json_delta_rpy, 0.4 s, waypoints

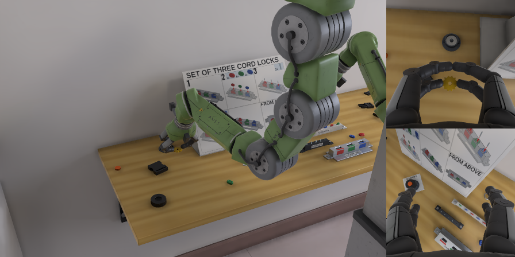R 522 -135 188, 44 39 -81, 67 -74 0, 126, tips 18 -74 147, 18 74 147, -18 74 147, -18 -74 147. L 560 338 68, 53 4 -85, 10 -100 1, 0, tips 18 9 130, 18 -4 130, -18 -21 130, -18 19 131. Base. Camera -571 665 801, 82 -28 -50, -33 -94 -1

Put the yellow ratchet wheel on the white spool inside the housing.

{"right": {"position": {"x": 0.1, "y": 0.3, "z": -0.1}, "index": {"index_x": 0.0, "index_y": -0.1, "index_z": 0.0}, "middle": {"middle_x": 0.0, "middle_y": -0.1, "middle_z": 0.0}}, "left": {"position": {"x": 80.5, "y": 22.2, "z": -23.7}, "rotation": {"roll": 0.5, "pitch": -1.1, "yaw": 6.1}, "thumb": {"thumb_x": 0.0, "thumb_y": -1.8, "thumb_z": -0.8}, "index": {"index_x": 0.0, "index_y": 3.0, "index_z": -1.9}, "middle": {"middle_x": 0.0, "middle_y": 3.3, "middle_z": -1.4}, "ring": {"ring_x": 0.0, "ring_y": -3.8, "ring_z": -1.5}}, "base": {"forward": -0.2, "left": -0.3, "turn_left": 0.0}}
